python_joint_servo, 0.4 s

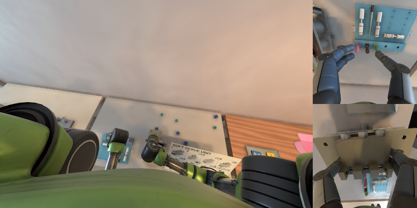R joints -75 -15 117 -38 -90 -109, 221 52 162, 0 -1 -100, -100 0 0, 95, tips 0 -55 145, 12 56 147, -12 56 146. L joints 2 -43 137 -40 -92 -94, 198 295 188, 0 0 -100, 0 100 0, 48, tips 0 33 145, 12 -32 146, -12 -32 147. Torso joints 788. Base. Camera 96 11 972, 50 8 -86, 16 -99 0
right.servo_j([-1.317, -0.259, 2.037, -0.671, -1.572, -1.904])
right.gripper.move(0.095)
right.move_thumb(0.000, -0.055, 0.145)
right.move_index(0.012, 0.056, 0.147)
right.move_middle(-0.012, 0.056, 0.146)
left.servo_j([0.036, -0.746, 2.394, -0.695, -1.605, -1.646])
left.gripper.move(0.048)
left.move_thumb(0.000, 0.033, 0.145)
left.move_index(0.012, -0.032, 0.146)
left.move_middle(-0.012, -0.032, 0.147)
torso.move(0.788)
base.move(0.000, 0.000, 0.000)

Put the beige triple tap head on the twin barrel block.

right.servo_j([-1.325, -0.266, 1.964, -0.667, -1.518, -1.851])
right.gripper.move(0.080)
right.move_thumb(0.000, -0.017, 0.141)
right.move_index(0.012, 0.023, 0.145)
right.move_middle(-0.012, 0.023, 0.144)
left.servo_j([0.036, -0.747, 2.394, -0.695, -1.605, -1.645])
